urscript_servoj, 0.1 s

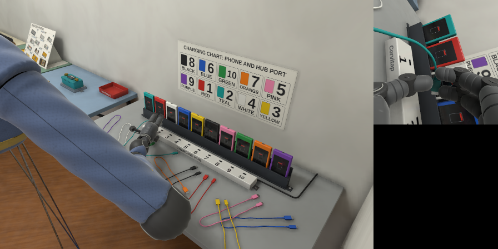R joints 31 46 -85 109 33 -13 64, 707 -32 944, 79 60 -15, 35 -22 91, 5, tips 0 -16 158, 15 8 161, -15 15 160. Torso joints 911. Base. Camera 39 -950 1661, 58 61 -54, 73 -69 1
servoj([0.5397, 0.8071, -1.4872, 1.9065, 0.5712, -0.2220, 1.1250])
rq_move(246)
set_thumb([0.000, -0.016, 0.158])
set_index([0.015, 0.008, 0.161])
set_middle([-0.015, 0.015, 0.160])
set_torso([0.911])
set_base([0.000, 0.000, 0.0000])

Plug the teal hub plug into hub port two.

servoj([0.4201, 0.7172, -1.4143, 1.8733, 0.7554, -0.2241, 1.3529])
rq_move(255)
set_thumb([0.000, -0.005, 0.152])
set_index([0.015, -0.002, 0.155])
set_middle([-0.015, 0.006, 0.156])
set_base([0.000, 0.000, 0.0005])
